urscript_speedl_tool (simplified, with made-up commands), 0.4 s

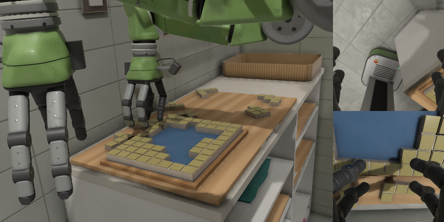R -68 252 718, -6 99 -10, -42 -12 -90, 59, tips 18 -38 146, 18 37 146, -18 39 146, -18 -37 146. L -144 162 347, 0 100 0, -14 0 99, 126, tips 18 74 147, 18 -74 147, -18 -74 147, -18 74 147. Base. Camera 330, -2 31 95, 100 8 0

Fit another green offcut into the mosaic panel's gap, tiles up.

right: speedl(in_tool([-0.117, -0.175, -0.007, 0.18, 0.04, -0.11]), a=5)
right: rq_move(136)
right: set_thumb([0.000, 0.000, 0.000])
right: set_index([0.000, 0.000, 0.000])
right: set_middle([0.000, 0.000, 0.000])
right: set_ring([0.000, 0.000, 0.000])
left: speedl(in_tool([0.000, 0.001, 0.000, 0.00, 0.00, 0.00]), a=5)
left: rq_move(0)
left: set_thumb([0.000, 0.000, 0.000])
left: set_index([0.000, 0.000, 0.000])
left: set_middle([0.000, 0.000, 0.000])
left: set_ring([0.000, 0.000, 0.000])
set_base([0.000, 0.000, 0.000])
